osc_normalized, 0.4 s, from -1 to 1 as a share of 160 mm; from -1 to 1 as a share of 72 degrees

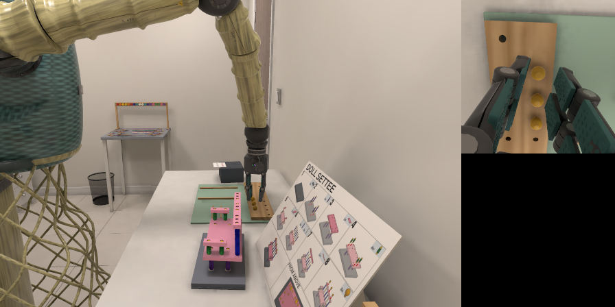R 758 -82 82, 0 -1 -100, -89 46 0, 29. Base. Camera 412 -1042 493, 25 94 -25, 97 -25 0

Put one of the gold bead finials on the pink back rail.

[0.005, 0.010, -0.081, 0.000, 0.000, 0.000, 0.48, 0.000, 0.000, 0.000]
